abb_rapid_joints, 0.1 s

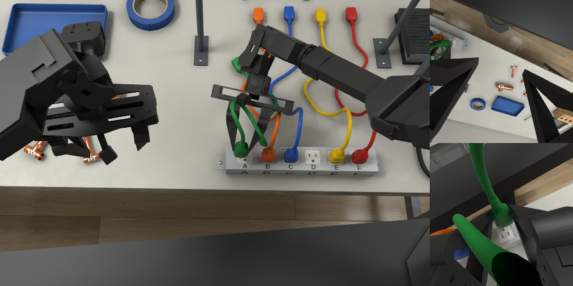R joints 37 50 64 48 106 53, 326 -90 94, -83 28 -48, 33 94 -2, 25. L joints 59 12 69 2 99 64, 266 108 287, -3 -2 -100, -8 100 -2, 66. Camera 35 -15 840, 38 -3 -93, -8 -100 0
T_ROB_R: MoveAbsJ [36.6,49.6,63.6,48.4,106.0,53.1], vmax, fine, tool0;
T_ROB_R: g_MoveTo 25.0;
T_ROB_L: MoveAbsJ [59.3,11.7,68.9,2.1,99.2,64.0], vmax, fine, tool0;
T_ROB_L: g_MoveTo 66.0;

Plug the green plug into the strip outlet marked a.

T_ROB_R: MoveAbsJ [36.6,49.6,63.8,47.3,105.9,53.2], vmax, fine, tool0;
T_ROB_R: g_MoveTo 20.7;
